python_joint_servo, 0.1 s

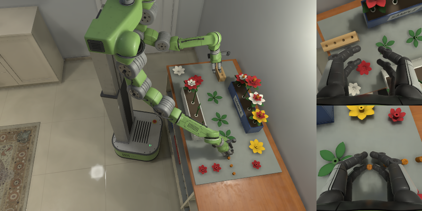R joints 18 11 37 31 38 -55 66, 687 -318 37, 61 11 -79, 17 -98 0, 4, tips 18 -10 146, 18 9 146, -18 14 147, -18 -14 147. L joints -2 -24 87 47 36 -110 125, 566 183 215, 34 -1 -94, -4 -100 0, 40, tips 18 28 147, 18 -28 147, -18 -28 147, -18 28 147. Torso joints 830. Base. Camera 301 -872 1314, -7 53 -85, 99 16 2
right.servo_j([0.314, 0.193, 0.650, 0.547, 0.662, -0.961, 1.144])
right.gripper.move(0.004)
right.move_thumb(0.018, -0.010, 0.146)
right.move_index(0.018, 0.009, 0.146)
right.move_middle(-0.018, 0.014, 0.147)
right.move_ring(-0.018, -0.014, 0.147)
left.servo_j([-0.029, -0.410, 1.514, 0.828, 0.621, -1.923, 2.183])
left.gripper.move(0.040)
left.move_thumb(0.018, 0.028, 0.147)
left.move_index(0.018, -0.028, 0.147)
left.move_middle(-0.018, -0.028, 0.147)
left.move_ring(-0.018, 0.028, 0.147)
torso.move(0.830)
base.move(0.000, 0.000, 0.000)

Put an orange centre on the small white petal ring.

right.servo_j([0.314, 0.194, 0.649, 0.546, 0.662, -0.960, 1.143])
right.gripper.move(0.000)
right.move_thumb(0.018, -0.008, 0.145)
right.move_index(0.018, 0.004, 0.143)
right.move_middle(-0.018, 0.007, 0.143)
right.move_ring(-0.018, -0.006, 0.143)
left.gripper.move(0.039)
left.move_ring(-0.018, 0.028, 0.146)
